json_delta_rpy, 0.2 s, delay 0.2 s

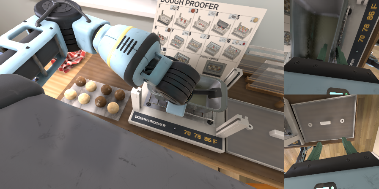R 433 -412 214, 10 2 -100, 18 -98 0, 66. L 433 -7 100, 39 -17 -90, -92 -8 -39, 29. Base. Head 24 57. Camera 168 28 503, 50 22 -84, 40 -91 0

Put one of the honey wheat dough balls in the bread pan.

{"left": {"position": {"x": -15.2, "y": 4.8, "z": 37.9}, "rotation": {"roll": -0.3, "pitch": 0.4, "yaw": 1.1}}}
